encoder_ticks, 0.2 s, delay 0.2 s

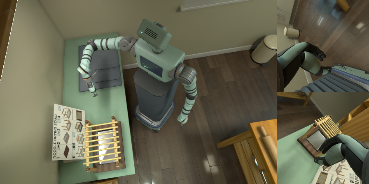R joints 32 70 -18 115 111 -84 15, 426 -261 1123, -1 1 -100, 64 77 0, 22, tips 13 22 105, 18 57 105, 3 56 105. L joints -12 16 -10 46 38 -69 148, 39 354 555, 5 -40 -92, 79 -55 28, 30, tips 13 -18 104, 17 -61 105, 3 -60 105. Torso joints 369. Base. Camera 620 382 2300, -30 -29 -91, -60 80 -6
2415,2842,1841,3361,3315,1095,2223,22,13,22,105,18,57,105,3,56,105,1909,2234,1940,2577,2481,1267,3738,30,13,-18,104,17,-61,105,3,-60,105,369,0,0,2048

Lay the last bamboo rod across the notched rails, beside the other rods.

done
